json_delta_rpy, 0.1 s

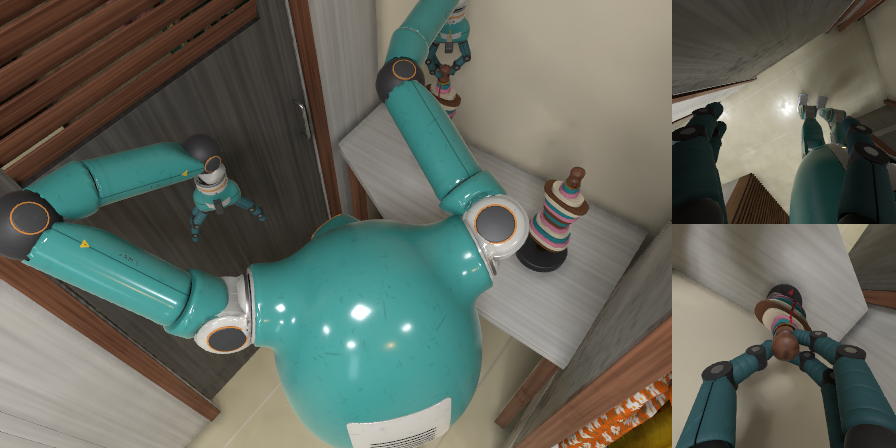R 555 -348 309, 0 0 -100, 33 95 0, 9, tips 0 -15 144, 12 16 146, -12 6 145. L 267 245 277, 6 8 -100, 6 -100 -8, 126, tips 0 75 145, 12 -74 147, -12 -74 147. Base. Camera -373 57 1113, 56 -4 -82, -22 -97 -10

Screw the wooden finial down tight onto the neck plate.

{"right": {"position": {"x": -0.8, "y": -0.3, "z": -0.1}, "rotation": {"roll": 0.0, "pitch": 0.0, "yaw": -11.8}, "grip": 0.00, "thumb": {"thumb_x": 0.0, "thumb_y": 2.5, "thumb_z": -1.5}, "index": {"index_x": 0.0, "index_y": -1.6, "index_z": -1.0}, "middle": {"middle_x": 0.0, "middle_y": -1.6, "middle_z": -1.0}}}
